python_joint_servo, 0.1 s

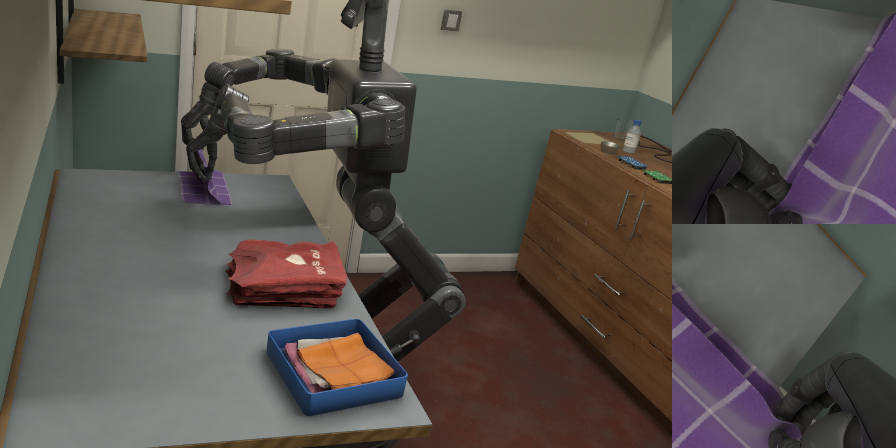R joints 78 69 -80 117 71 -69 38, 425 -278 80, -24 -2 -97, 95 22 -24, 0, tips 16 46 121, 22 57 125, 4 55 123, -13 52 122, -27 54 109. L joints 85 12 -89 102 58 -90 69, 422 -43 79, -19 19 -96, -92 30 24, 0, tips 15 -42 125, 23 -52 126, 4 -49 127, -13 -47 122, -28 -49 110. Torso joints 276. Base. Camera 593 1815 784, -26 -88 -40, -96 23 13
right.servo_j([1.363, 1.202, -1.396, 2.050, 1.236, -1.208, 0.667])
right.gripper.move(0.000)
right.move_thumb(0.016, 0.046, 0.121)
right.move_index(0.022, 0.057, 0.125)
right.move_middle(0.004, 0.055, 0.123)
right.move_ring(-0.013, 0.052, 0.122)
right.move_little(-0.027, 0.054, 0.109)
left.servo_j([1.483, 0.204, -1.545, 1.780, 1.017, -1.564, 1.204])
left.gripper.move(0.000)
left.move_thumb(0.015, -0.042, 0.125)
left.move_index(0.023, -0.052, 0.126)
left.move_middle(0.004, -0.049, 0.127)
left.move_ring(-0.013, -0.047, 0.122)
left.move_little(-0.028, -0.049, 0.110)
torso.move(0.276)
base.move(0.000, 0.000, 0.000)

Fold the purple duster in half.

right.servo_j([1.339, 1.168, -1.408, 1.985, 1.231, -1.177, 0.641])
right.move_thumb(0.017, 0.055, 0.117)
right.move_index(0.020, 0.047, 0.122)
right.move_middle(0.004, 0.053, 0.123)
left.servo_j([1.469, 0.200, -1.570, 1.719, 1.017, -1.515, 1.186])
left.move_thumb(0.018, -0.064, 0.115)
left.move_index(0.020, -0.038, 0.120)
left.move_middle(0.005, -0.041, 0.123)
left.move_little(-0.027, -0.049, 0.110)
